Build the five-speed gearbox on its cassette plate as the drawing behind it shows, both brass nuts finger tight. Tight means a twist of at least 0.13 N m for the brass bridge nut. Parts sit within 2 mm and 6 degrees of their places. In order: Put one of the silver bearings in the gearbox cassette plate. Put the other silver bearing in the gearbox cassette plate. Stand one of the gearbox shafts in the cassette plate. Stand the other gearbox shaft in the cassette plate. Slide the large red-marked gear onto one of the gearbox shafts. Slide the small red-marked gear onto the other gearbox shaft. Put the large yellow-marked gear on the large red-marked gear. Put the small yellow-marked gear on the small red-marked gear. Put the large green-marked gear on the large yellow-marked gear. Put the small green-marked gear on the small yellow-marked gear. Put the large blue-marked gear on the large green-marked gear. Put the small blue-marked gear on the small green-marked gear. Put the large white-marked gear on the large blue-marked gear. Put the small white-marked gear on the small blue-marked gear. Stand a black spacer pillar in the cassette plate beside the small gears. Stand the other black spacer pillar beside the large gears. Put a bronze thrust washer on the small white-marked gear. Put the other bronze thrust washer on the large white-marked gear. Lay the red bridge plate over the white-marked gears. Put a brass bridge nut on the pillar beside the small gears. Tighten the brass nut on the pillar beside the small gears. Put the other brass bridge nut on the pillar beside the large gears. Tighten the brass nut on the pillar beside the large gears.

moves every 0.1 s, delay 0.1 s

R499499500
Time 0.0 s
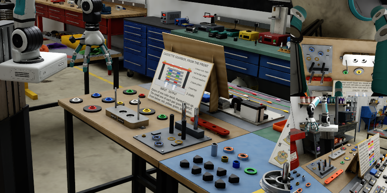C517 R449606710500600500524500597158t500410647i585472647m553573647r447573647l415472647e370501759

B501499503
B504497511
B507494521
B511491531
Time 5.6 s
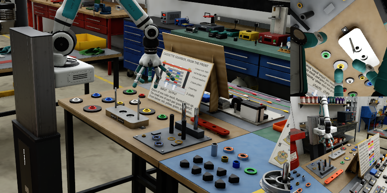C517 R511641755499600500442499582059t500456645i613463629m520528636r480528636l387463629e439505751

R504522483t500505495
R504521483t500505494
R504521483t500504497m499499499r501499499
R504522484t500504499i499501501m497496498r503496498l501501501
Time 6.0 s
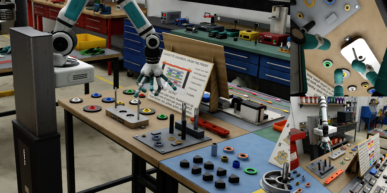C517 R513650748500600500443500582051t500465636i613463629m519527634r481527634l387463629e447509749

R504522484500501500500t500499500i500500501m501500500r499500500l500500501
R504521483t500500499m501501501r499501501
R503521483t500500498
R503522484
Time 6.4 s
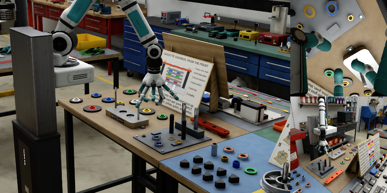C517 R515660741499600500443500582049t500467635i613463629m519526634r481526634l387463629e456514746

R504522483
R504521483500501499500
R504521484
R503521484
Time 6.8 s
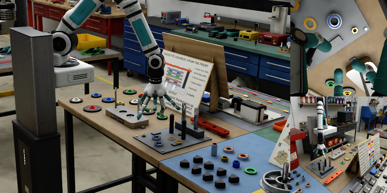C517 R517670734500600500444500583049t500467634i613463629m519526634r481526634l387463629e464520741

R503521484
R503518486
R502515488
R501511491
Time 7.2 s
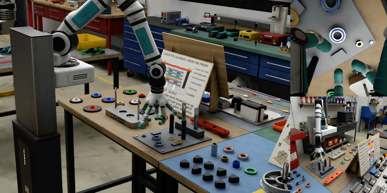C517 R519679727500600500444500583049t500467634i613463629m519526634r481526634l387463629e471526737

R501508493
R500506495
R500504496
R500503498500501500500
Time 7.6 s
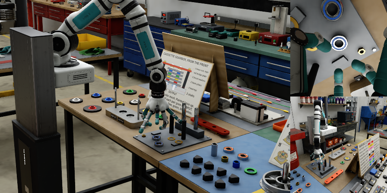C517 R520683724500600500444500583049t500467634i613463629m519526634r481526634l387463629e474530734

R500501499
R499500499
hold
hold
hold
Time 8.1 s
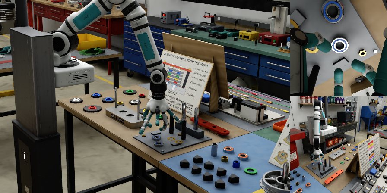C517 R520684724500600500445500583049t500467634i613463629m519526634r481526634l387463629e474531734

hold
hold
R498498500
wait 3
R499508501
R498516501
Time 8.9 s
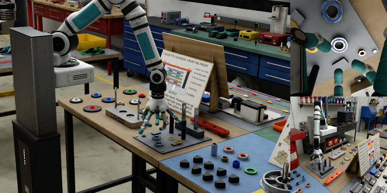C517 R520684724500600500445500583049t500467634i613463629m519526634r481526634l387463629e474530734

R498522500
R499523499
R499520500
R499514500
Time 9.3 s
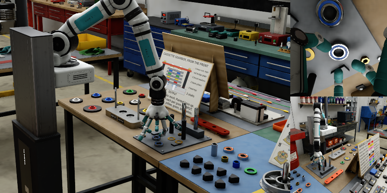C517 R520693724499600500445500583049t500467634i613463629m519526634r481526634l387463629e479537733

R499506500
R499501500
hold
hold
Rt500504499m498498499r502498499
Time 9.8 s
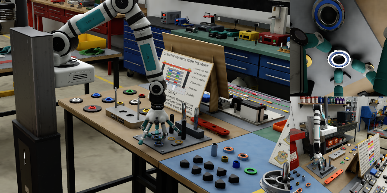C517 R520697724500600500445500583049t500467634i612463629m519526634r481526634l387463629e481540732

Rt500505499m497497499r503497499
Rt500504499
Rm498497499r502497499
Rm497495499r503495499
Rt500501500
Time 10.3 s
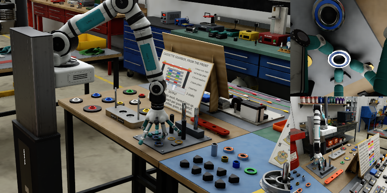C517 R520697724500600500445500583041t500472633i612463629m517523633r483523633l387463629e481540732

Rt500504500m497496500r503496500
Rt500502499m500500499r500500499
Rt500504497i499501501m498498498r501498498l501501501
Rt500504497i497501503r502498498l503501503
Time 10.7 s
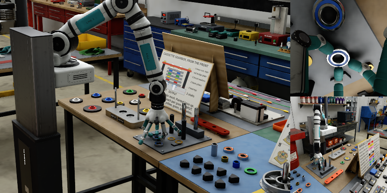C517 R520697724500600500445500583036t500473633i612463630m515521632r485520632l388463630e481540732

Rt500504498i495502504l505502504
Ri494502505l506502505
hold
Ri494502504l506502504
hold
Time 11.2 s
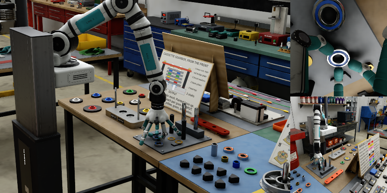C517 R520697724500600500445500583036t500473633i606466635m515521632r485521632l394466635e481540732

R499499500i495502503l505501503
R499496500
R499489500
R499482500t500504498i497501502m498497498r503497498l503501502
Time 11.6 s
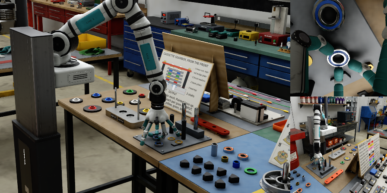C517 R520696724500600500445500583036t500474633i600468638m515521632r485521632l399467638e481539732

R498471500t500505497i496501502m497496497r503496497l504502503
R498459500t500506497i496501503r503495497l505502503
R498452502i496501503l506502503
R495453507i496501503l506502503
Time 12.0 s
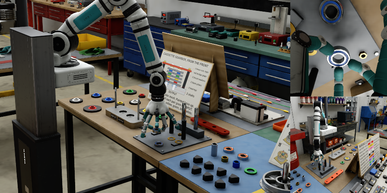C517 R520684724500600500445500583036t500474633i597469640m515521632r485521632l403468641e474530734

R490458516500501500500i494502503l505502503
R484466527
R478475536500502500500
R475483542500503501500i498501501r504495497l502500501
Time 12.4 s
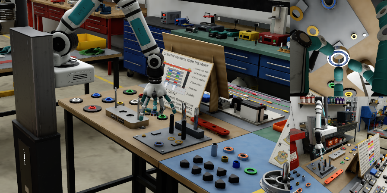C517 R516666731501600500446501584035t500474633i591470644m515521632r485521632l409471644e461517740

R474489544500503501500
R473491544501502500500
R473492544501502500500
R474492544501503500500
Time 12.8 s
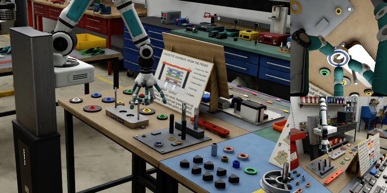C517 R505660750500600499449501586035t500474633i590471645m515521632r485521633l410471645e451511749

R474492545501503501500
R473491545501503501500
R474491544500503500500
R474492544501502500500
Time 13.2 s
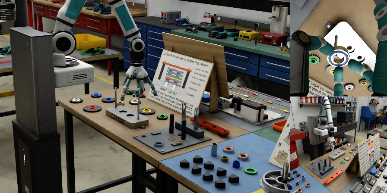C517 R493657770500600499453501588035t500474633i590471645m515521632r485521633l411471645e442507757

R474494544501502501500
R475497544501503501500
R477505540501503500500
R481515532501502500500
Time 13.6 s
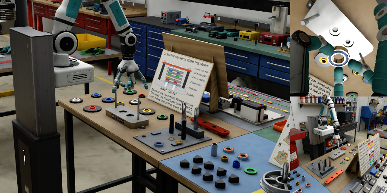C517 R482654789500600499457501590035t500474633i590471645m515521632r485521633l411471645e435505763

R488520521
R495519509
R499513502
R500507500
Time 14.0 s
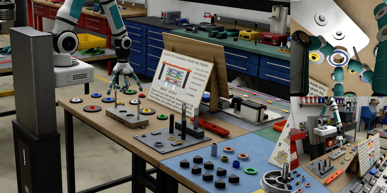C517 R476662799500600499458501591035t500474633i590471645m515521632r485521633l411471645e439509771

R500503499
hold
hold
hold
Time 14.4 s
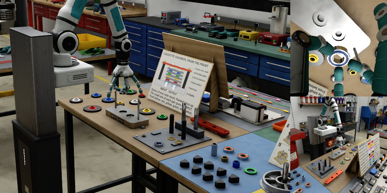C517 R476664800500600500458500591035t500474633i590471645m515521632r485521633l411471645e441510773

hold
R500499498
hold
R500499498
Rt500506496m496496498
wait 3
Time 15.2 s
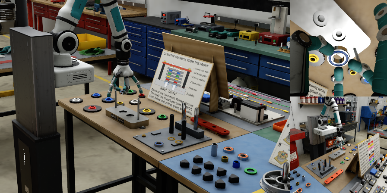C517 R476664799500600500458500591035t500474633i590471645m515521633r485521633l411471645e441510773

hold
hold
R499511499
R499523499
R499533499
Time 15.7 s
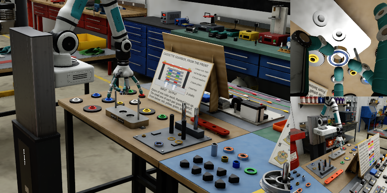C517 R476666799500600500458500591035t500474633i590471645m515521633r485521633l411471645e442511774

R500538499
R499538499
R499533499
R499524498
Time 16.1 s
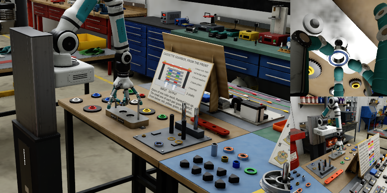C517 R476682800500600499458500591035t500474633i590471645m515521633r485521633l411471645e455521783

R500516498
R500511498
R500509499
hold
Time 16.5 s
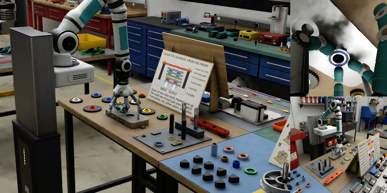C517 R476691799500600500458500591035t500474633i590471645m515521633r485521633l411471645e461528788

hold
hold
R500501499t500503498m498498498r502498498
Rt500501500m500500501r501500500
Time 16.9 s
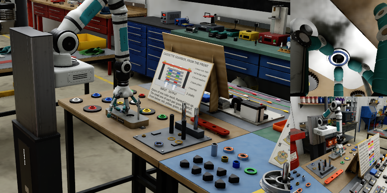C517 R476692799500600500458500591035t500474633i590471645m515521633r485521633l411471645e461529788

Rt500499500m500501500r500501500
Rm501501500r499501500
Rt500498500m501502500
R499500499r498502501
Rt500494501m504505501r496505501
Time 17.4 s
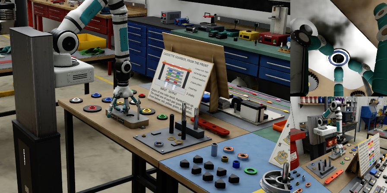C517 R476692799500600500458500591036t500473632i590471645m515521632r485521632l411471645e462529789

Rt500493501m504506501r496506501
Rt500493501m504506501r496506501
hold
Rm502503501r498503501
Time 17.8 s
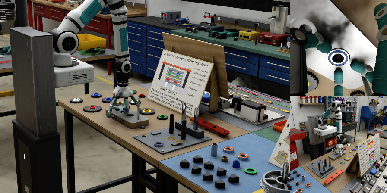C517 R476692800500600500458500591047t500467632i590471645m518526632r482525632l411471645e461529789

hold
hold
R500489498t500498503i511496494m502503503r498503503l489496494
R500476498t500499503i516495491l487496492
R499462499t500502501i516495490m500499501r500500501l487496492
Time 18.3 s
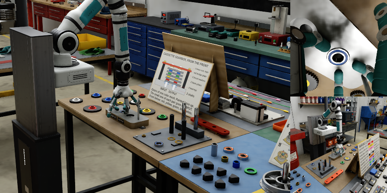C517 R476691800500600500458500591053t500465634i592471644m520528633r480528633l409470644e460528788

R499453498t500503499i512496491r501498499l487496491
R502451494500501500500i508497493l489497492
R506455488i506498495r501498499l493498494
R513465475500501501500m499499499r501499500l497499497
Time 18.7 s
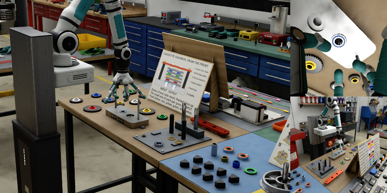C517 R476672799501600500459500591052t500467634i609465633m520528635r480528634l391464633e447514777

R520476463500502501500i502499498l498499498
R522487454500503501500l496499496
R522494450499503500500l497499497
R523498449499502500500
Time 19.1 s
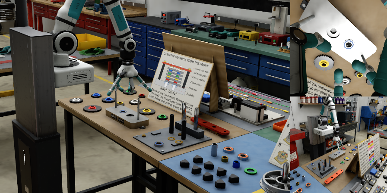C517 R484661785500600501461499592050t500467634i612463630m519527634r481527634l389464631e441508764

R524499450499502500500l498499498
R524499449499503500500
R524499449499503499500
R524499449499503499500l499500499
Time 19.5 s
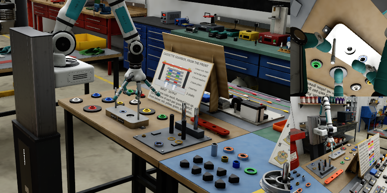C517 R494660763499600501465499594050t500467634i613463629m519527634r481527634l388463630e445508754

R524499449499503500500
R524499450499502500500
R525499450499502499500
R525499449499503500500
